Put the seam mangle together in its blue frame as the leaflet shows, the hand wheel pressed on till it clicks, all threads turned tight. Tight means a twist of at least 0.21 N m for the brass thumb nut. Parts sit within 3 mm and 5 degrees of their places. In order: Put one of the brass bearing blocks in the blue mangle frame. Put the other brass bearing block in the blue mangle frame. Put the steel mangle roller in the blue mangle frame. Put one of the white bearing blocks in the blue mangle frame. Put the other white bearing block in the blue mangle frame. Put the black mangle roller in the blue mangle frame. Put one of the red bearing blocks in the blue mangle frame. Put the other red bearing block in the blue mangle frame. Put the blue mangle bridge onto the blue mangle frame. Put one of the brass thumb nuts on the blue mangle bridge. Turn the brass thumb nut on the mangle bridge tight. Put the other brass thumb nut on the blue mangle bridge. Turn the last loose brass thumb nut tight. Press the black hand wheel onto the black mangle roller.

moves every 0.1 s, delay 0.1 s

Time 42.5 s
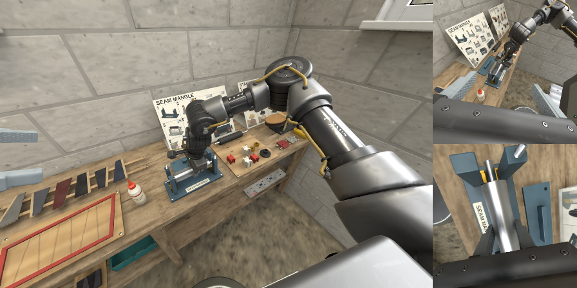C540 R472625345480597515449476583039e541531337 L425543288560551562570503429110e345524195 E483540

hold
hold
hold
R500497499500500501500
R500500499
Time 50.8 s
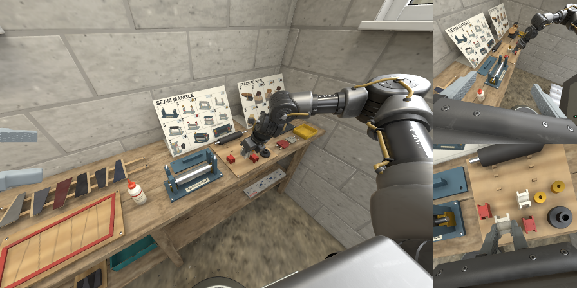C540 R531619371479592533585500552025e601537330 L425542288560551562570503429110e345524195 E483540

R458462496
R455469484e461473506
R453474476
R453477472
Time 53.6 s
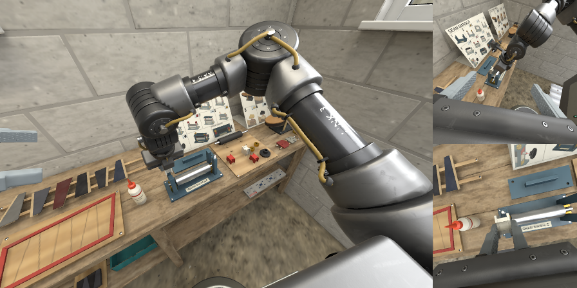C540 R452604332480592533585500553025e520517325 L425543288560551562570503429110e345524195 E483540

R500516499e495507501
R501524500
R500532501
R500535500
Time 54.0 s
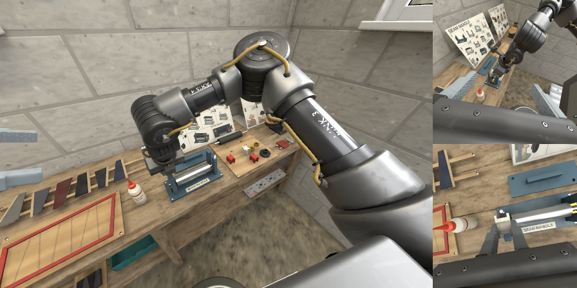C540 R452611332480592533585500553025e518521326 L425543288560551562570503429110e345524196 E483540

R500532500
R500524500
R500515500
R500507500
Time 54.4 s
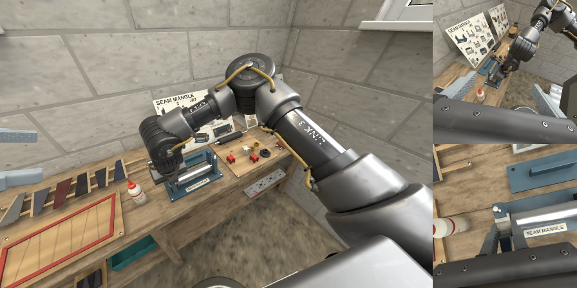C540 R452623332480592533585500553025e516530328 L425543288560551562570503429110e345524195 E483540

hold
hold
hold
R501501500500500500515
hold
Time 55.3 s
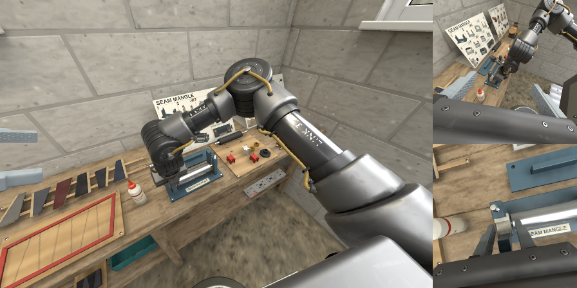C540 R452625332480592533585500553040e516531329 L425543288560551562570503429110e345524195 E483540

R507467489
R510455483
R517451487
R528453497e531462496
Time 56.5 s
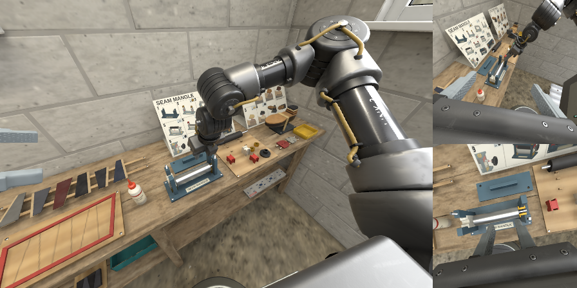C540 R488599348479592534585500553040e562516333 L425543288560551562570503429110e345524195 E483540

R548509537
R548511538501500500500
R547514537
R547516537501500501500
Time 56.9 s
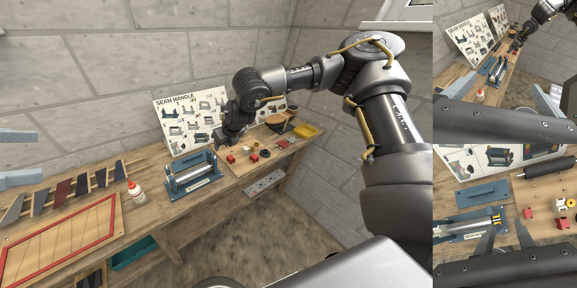C540 R505602360478591535585500553040e578521333 L425543288560551562570503429110e345524195 E483540

R547517536e541520493
R546518536502501501500
R545519536
R545520535
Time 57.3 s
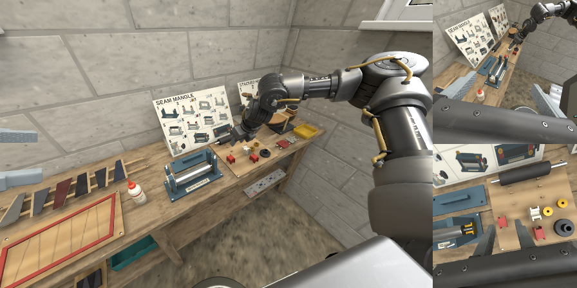C540 R524610376477590536585500552040e597531330 L425543288560551562570503429110e345524195 E483540

R537522529
R523523518
R511520508501500500500
hold
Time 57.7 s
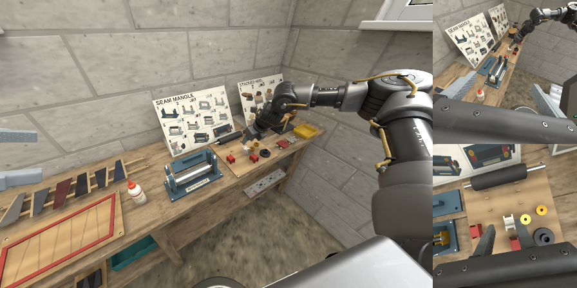C540 R537618386477590537585500552040e602538329 L425543288560551562570503429110e345524195 E483540

R500502501
hold
hold
R500510500
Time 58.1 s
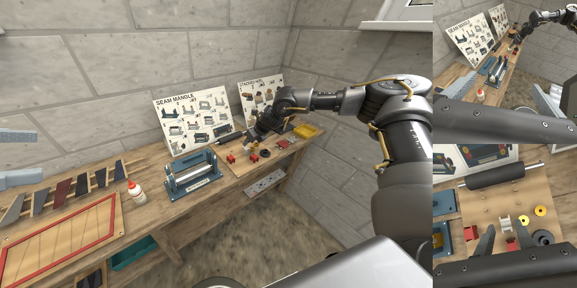C540 R538620386477590537585500552040e603538329 L425543288560551562570503429110e345524195 E483540

R499519499
R500527499e497512504
R500526500e496510504
R500523500e497509503
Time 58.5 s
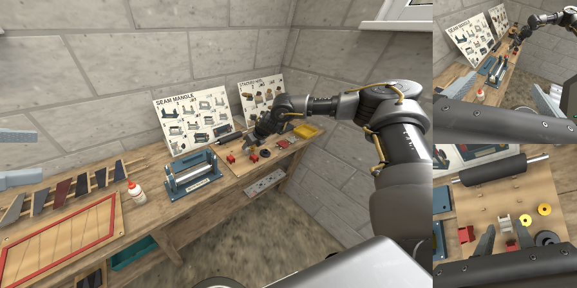C540 R537627386477590537585500552040e602542330 L425543288560551562570503429110e345524195 E483540

R500516500e499510502
R500509500e500507501
hold
hold
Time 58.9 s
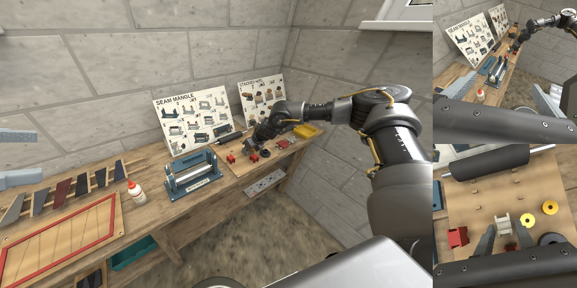C540 R537633386477590537585500552040e601545331 L425543288560551562570503429110e345524195 E483540

hold
R500500499500500500460
hold
hold
hold
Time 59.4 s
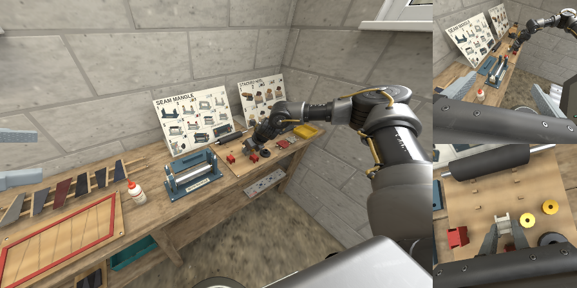C540 R537633386477590537585500552025e601545331 L425543288560551562570503429110e345524195 E483540

R500498500
R500491500
R499482501
R494470502
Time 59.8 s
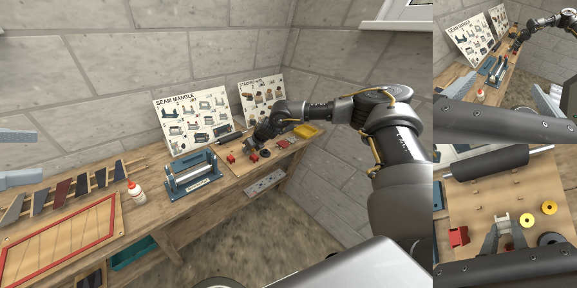C540 R537631386477590537585500552025e601544331 L425543288560551562570503429110e345524195 E483540

R487462501
R476462492
R466467481
R459471473e475475505
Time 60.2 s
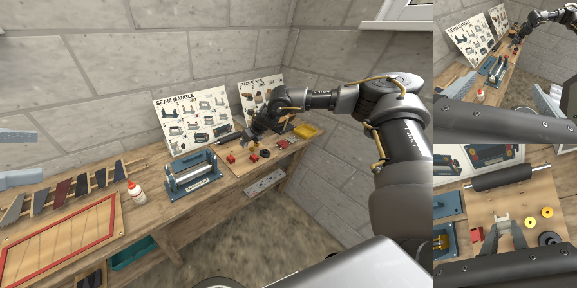C540 R529616384477590537585500552025e597536331 L425543288560551562570503429110e345524195 E483540

R458472470e471474505
R458473469e470474504
R458474469e466477504
R458474469e464476502
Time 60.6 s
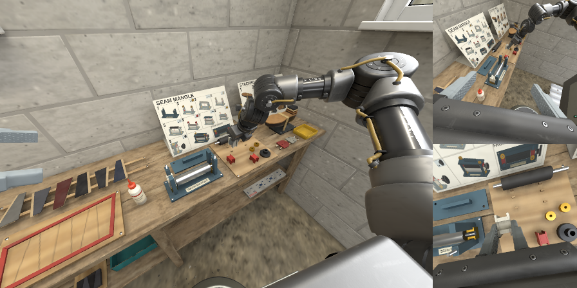C540 R513606372477590538585500552025e586526333 L425543288560551562570503429110e345524195 E483540

R458474470e463475500
R458474470e462474498
R460477471
R470491478
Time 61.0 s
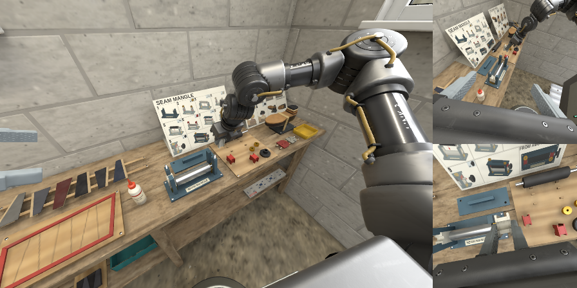C540 R499597362477590538585500552025e575519333 L425543288560551562570503429110e345524195 E483540

R482506486
R493510495
hold
hold
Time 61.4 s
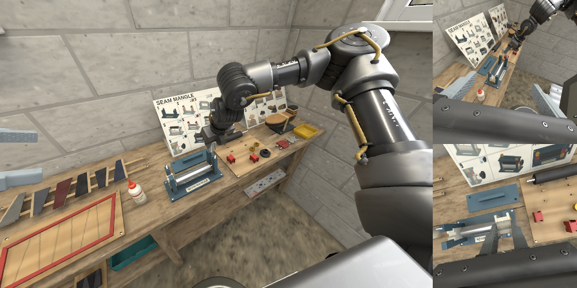C540 R492598357478590537585500552025e566517333 L425543288560551562570503429110e345524195 E483540

hold
hold
R500511500
R501521500501499500500
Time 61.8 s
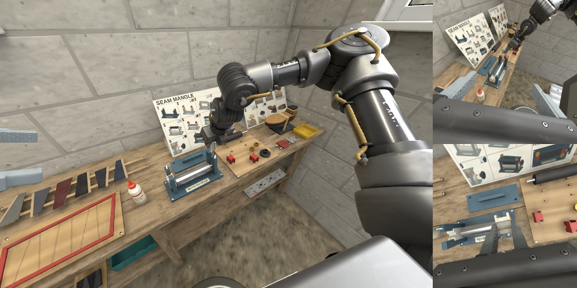C540 R492598357477590537585500552025e566517333 L425543288560551562570503429110e345524196 E483540

R501524499
R500518499
R500515499500500501500
R500515499
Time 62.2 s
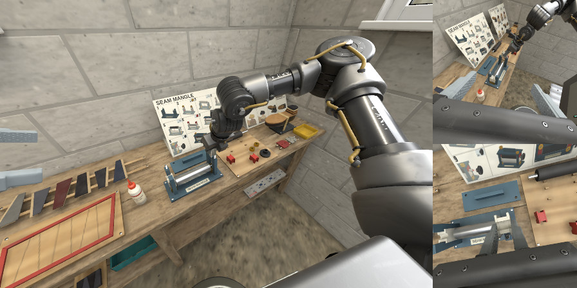C540 R492606357477590538585499553025e565522335 L425543288560551562570503429110e345524195 E483540

R500523500
R500532500
R500536500e494522507
R500532500
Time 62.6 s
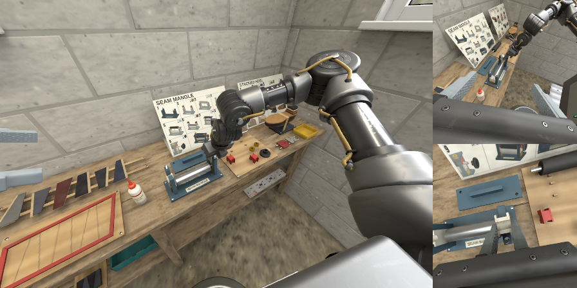C540 R492618357477590538585500553025e564530338 L425543288560551562570503429110e345524195 E483540

R500523499
R500515499
R500507500
hold
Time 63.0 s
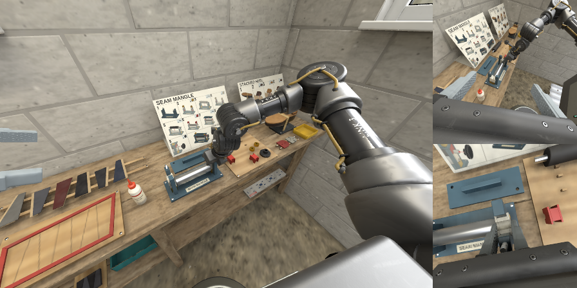C540 R492624357476589538585500553025e563535340 L425543288560551562570503429110e345524195 E483540

hold
R500501500500500500525
hold
hold
hold
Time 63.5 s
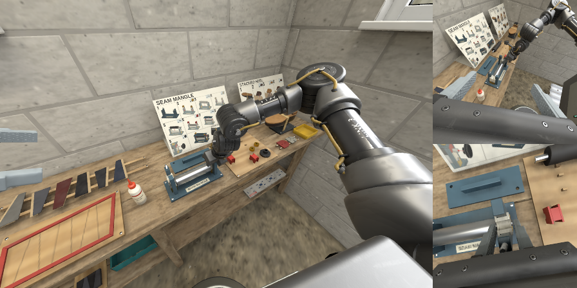C540 R492625357476590538585500553042e563535340 L425543288560551562570503429110e345524195 E483540

hold
hold
R502493497
R505482493
R509467487
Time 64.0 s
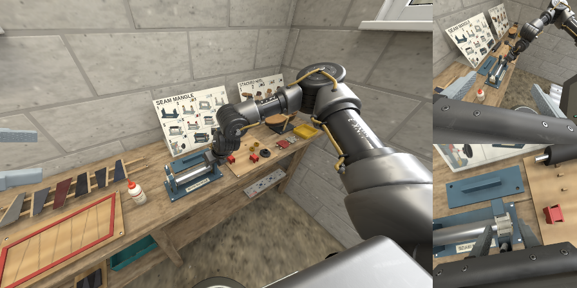C540 R493624357476590538585500553050e563535339 L425543288560551562570503429110e345524195 E483540

R512455481
R516450485501496498500
R518451496502489495500e525466484
R519461512503482492500e528474485
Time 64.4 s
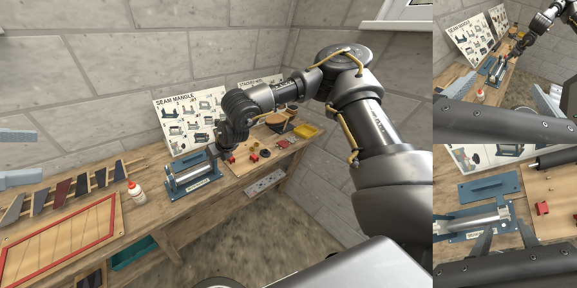C540 R497609351476589538584499554050e568523336 L425543288560551562570503429110e345524195 E483540

R518474525503478491500
R517487533503476490500
R515495537504475490500
R514499539505475490500
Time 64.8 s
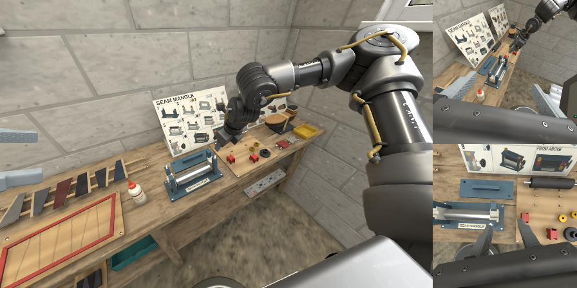C540 R504597360476591535563487577050e580518331 L425543288560551562570503429110e345524195 E483540

R513502539505475490500
R514504541505474490500
R514507541505473489500
R515510542505473489500
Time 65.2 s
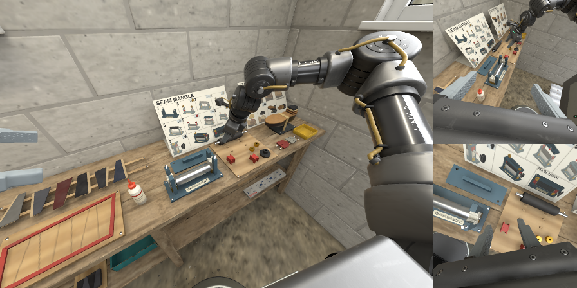C540 R510598376477592532531475592050e581521332 L425543288560551562570503429110e345524195 E483540

R514513543505472489500
R515516544505471489500e486507506
R515519545506471489500e481508507
R516522546506470488500e479515509
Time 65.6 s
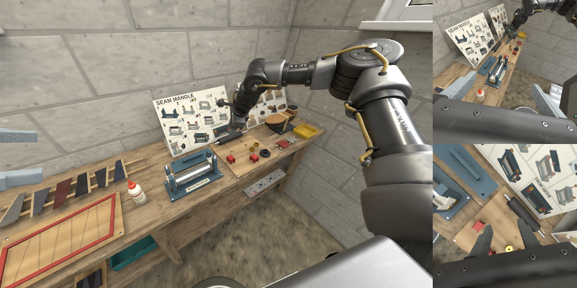C540 R515604392479593529491468594050e576524335 L425543288560551562570503429110e345524195 E483540

R516525546506470488500e476523512
R514526539505475490500
R509527525504484494500
R504521511502492497500
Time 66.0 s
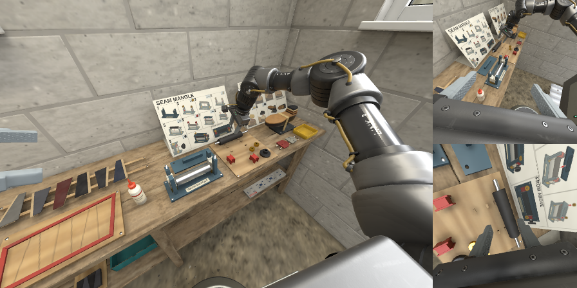C540 R521613408482594528454466582050e568532338 L425543288560551562570503429110e345524195 E483540

R501511503
hold
hold
hold
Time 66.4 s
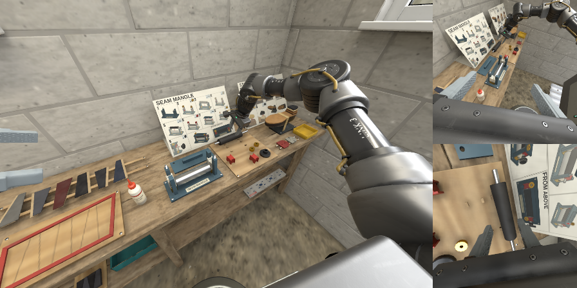C540 R522617410482594529450466580050e567534339 L425543288560551562570503429110e345524195 E483540

R498509503
R496518505
R495527507
R494528509
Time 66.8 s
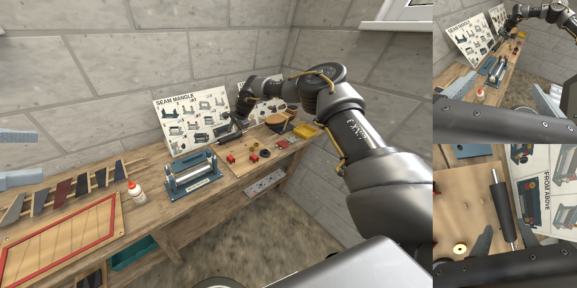C540 R520621411482594529451466580050e564538340 L425543288560551562570503429110e345524196 E483540

R495528509
R495526508
R497521506
R497515504
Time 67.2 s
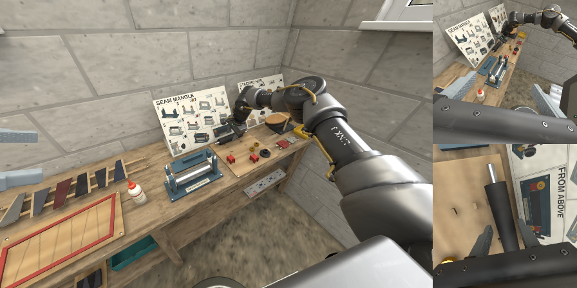C540 R519631414482594529451466580050e560545341 L425543288560551562570503429110e345524195 E483540

hold
R499503500
hold
hold
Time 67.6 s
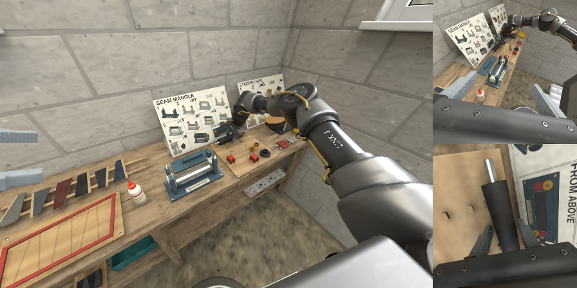C540 R518635415482594529451466580050e558548342 L425543288560551562570503429110e345524195 E483540

hold
R500500500500500500460
R501500500500500500460
R501500500500500500460
R501500500500500500490
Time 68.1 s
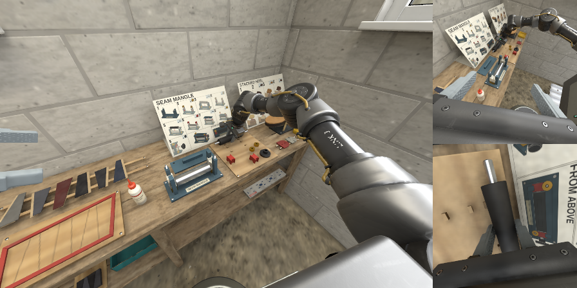C540 R518635415482594529451466580039e558548342 L425543288560551562570503429110e345524195 E483540

R501498500500500500490
R501491500500500500490
R500480499
R496465494
R491454486
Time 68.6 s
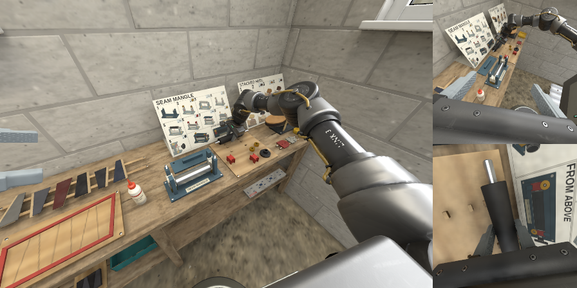C540 R518631415482594529451466580039e559544341 L425543288560551562570503429110e345524195 E483540

R482455473
R474462461
R469470453
R468472452500500500500
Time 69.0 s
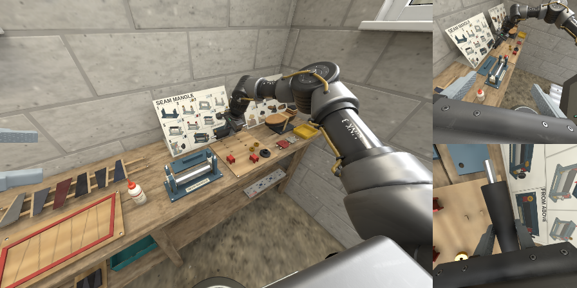C540 R512617406482594529451466580039e562533339 L425543288560551562570503429110e345524195 E483540

R468473450
R467475450
R467478449
R466482448
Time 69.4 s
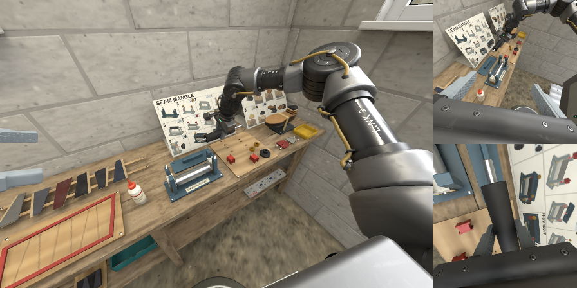C540 R498607386482594529451466580039e561522336 L425543288560551562570503429110e345524195 E483540

R465485448
R465488447
R465491447
R465494447
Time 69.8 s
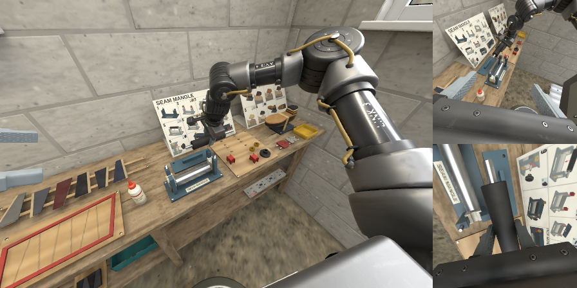C540 R485602366482594529451466580039e553517333 L425543288560551562570503429110e345524195 E483540

R466499448
R468504452e464494492
R479516468e472504497
R491526486e484514503
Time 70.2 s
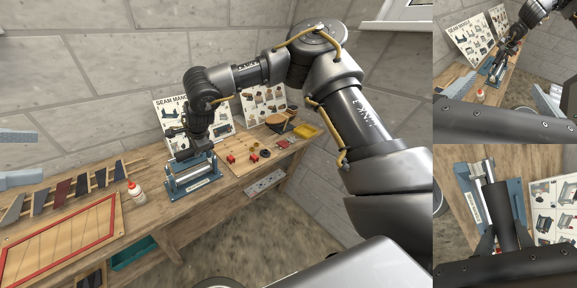C540 R473603347482594529451466580039e540515331 L425543288560551562570503429110e345524195 E483540

R500530497e493520507
R502526500e495517506
R501515500e497510504
Re499505502
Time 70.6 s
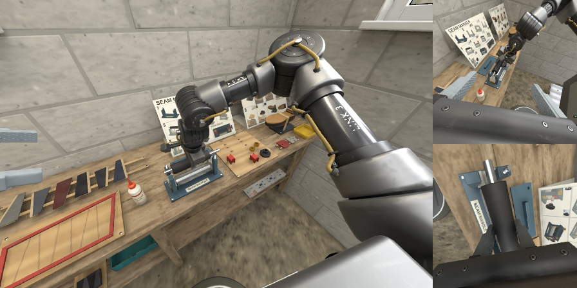C540 R471612345482594529451466580039e538521333 L425543288560551562570503429110e345524195 E483540

hold
hold
hold
hold
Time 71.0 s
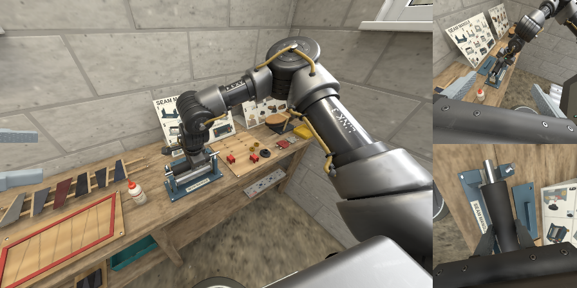C540 R471614345482594529451466580039e538522334 L425543288560551562570503429110e345524195 E483540

hold
R501497499
hold
hold
